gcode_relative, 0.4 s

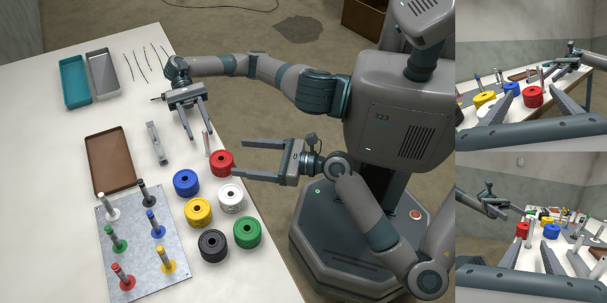R 218 -551 51, 74 62 -26, 64 -77 0, 49. L 289 -394 72, 7 -99 -12, -100 -7 0, 96. Camera 895 -133 875, -58 -29 -76, -35 93 -9

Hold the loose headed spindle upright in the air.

T1 G91 G1 X10.7 Y12.6 Z-13.1 A0.0 B0.0 C0.0 S35.7
